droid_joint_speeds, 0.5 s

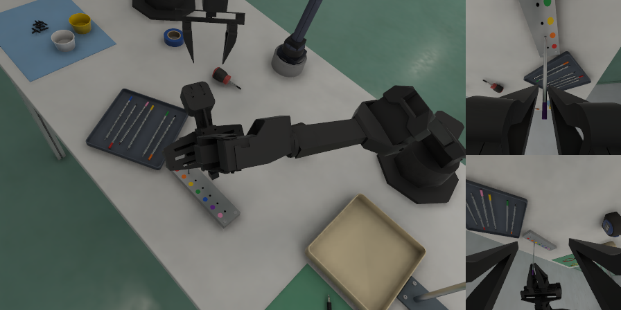R joints 63 2 106 -17 40 28, 307 -72 170, 41 40 -82, -70 71 -1, 66. L joints 32 51 36 39 87 -82, 491 46 135, -25 -59 -76, 91 -41 2, 13. Camera 785 295 713, -48 -25 -84, -63 77 14

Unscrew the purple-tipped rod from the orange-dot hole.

[0.00, 0.00, 0.00, 0.00, 0.00, 0.00, 0.00, 0.07, -0.43, 0.85, -0.10, -0.79, 0.44, 1.00]
